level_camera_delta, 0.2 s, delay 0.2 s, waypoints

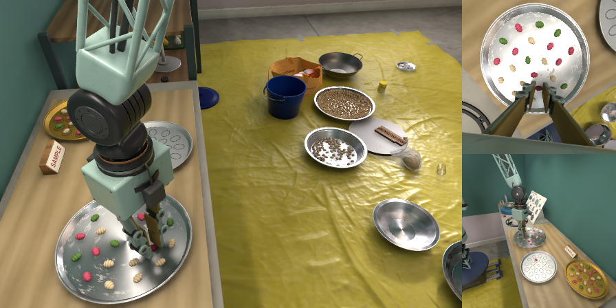R -166 617 401, 0 100 0, 58 0 81, 20. Camera 658, 0 68 73, 100 0 0

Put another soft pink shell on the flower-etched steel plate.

R500495500499501500499
